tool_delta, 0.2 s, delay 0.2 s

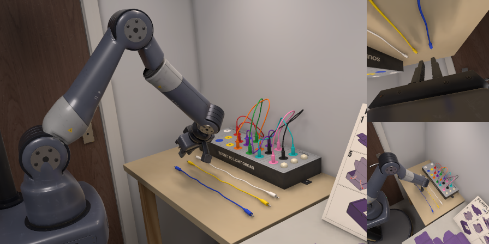R -46 482 1198, -39 67 63, -83 4 -55, 19. Base. Camera 554, -3 30 95, 99 11 0

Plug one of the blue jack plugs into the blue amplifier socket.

R529517520500492507500 B500500500
